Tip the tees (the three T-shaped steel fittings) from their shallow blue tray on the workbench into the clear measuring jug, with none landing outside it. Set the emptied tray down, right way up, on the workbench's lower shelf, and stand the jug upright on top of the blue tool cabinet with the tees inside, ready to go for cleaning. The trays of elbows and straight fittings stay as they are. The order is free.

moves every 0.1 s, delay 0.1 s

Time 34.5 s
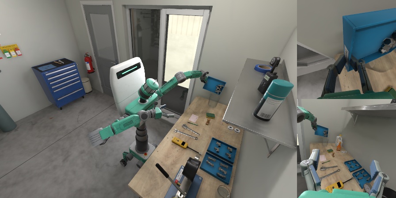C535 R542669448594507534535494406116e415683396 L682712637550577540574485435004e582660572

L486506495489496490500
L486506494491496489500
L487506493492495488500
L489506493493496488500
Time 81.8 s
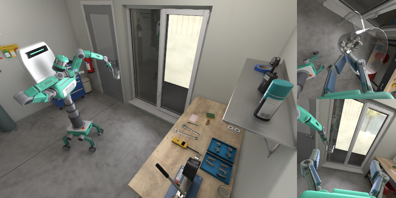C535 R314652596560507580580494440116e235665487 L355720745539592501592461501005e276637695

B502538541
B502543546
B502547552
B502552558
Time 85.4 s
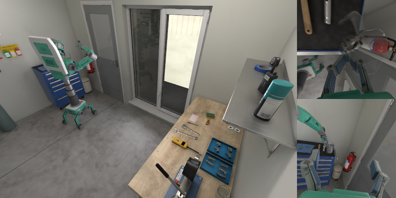C535 R202652859440507580579494561116e288665753 L070721938510592538524461589005e098637848

hold
L499498499
L495503501
L490508504
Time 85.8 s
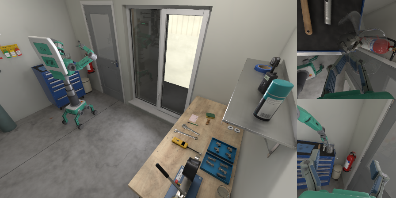C535 R202652859440507580579494560116e288665753 L069721939510592538524461589005e098637848

L488514506
L488518506501499499500
L491518504
L495516502
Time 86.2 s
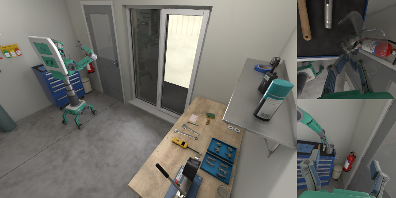C535 R202652859440507580579494560116e288665752 L065729942510592538523461589005e094639853

L498513499
L499510498
L499506498
L499503499
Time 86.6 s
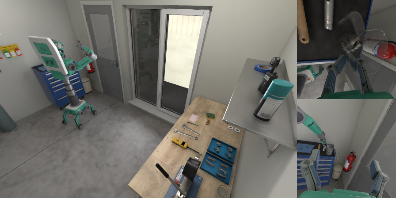C535 R202652859440507580579494560116e288665752 L064736942510592538523461589005e091641857

L500500499
hold
hold
hold
L500500498499500500530
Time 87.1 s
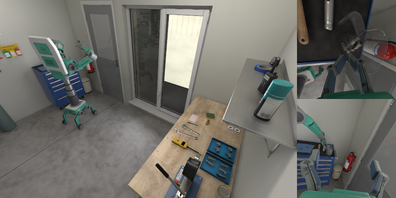C535 R202652859440507580579494560116e288665752 L064737942510592538523461589005e090641857

L500498498
L500491499
L499482499
L499476496
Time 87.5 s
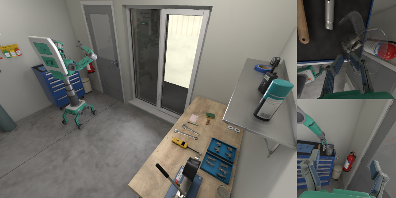C535 R202652859440507580579494560116e288665752 L064736942510592537523462589031e091641857

L501472492e509494489
L503472484e511491483
L504476475e511488477
L506480466e511486471
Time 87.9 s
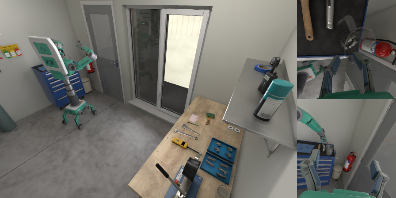C535 R202652859440507580579494560116e288665752 L065725939510592537523461589036e094637851

L506484461e512487468
L506488464e511490471
L505491472e509493478
L502495484e505497489
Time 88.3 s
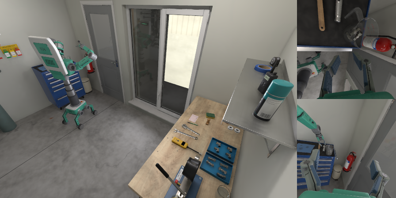C535 R202652859440507580579494560116e288665753 L068718924509592538523461589036e099631837

Le502500498
hold
hold
hold
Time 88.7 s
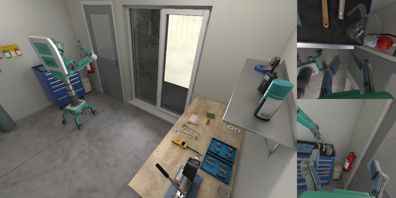C535 R202652859440507580579494560116e288665753 L068717920509592538523461589036e100630833

L499498499
hold
hold
hold
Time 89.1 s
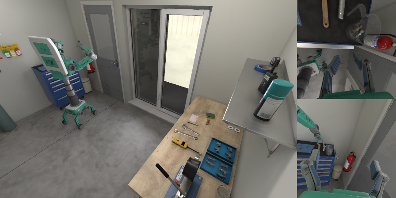C535 R202652859440507580579494560116e288665753 L069717920510592537523461589036e100630833

hold
hold
hold
hold
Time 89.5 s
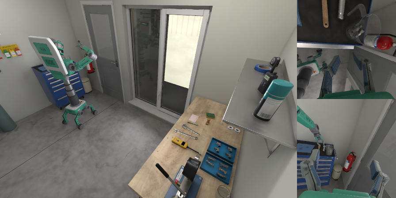C535 R202652859440507580579494560116e288665753 L069717920510592537523461589036e100630833

hold
hold
hold
hold
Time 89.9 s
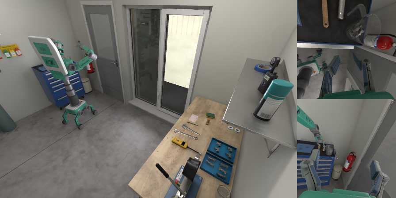C535 R202652859440507580579494560116e288665753 L069717920510592537523461589036e100630833

done
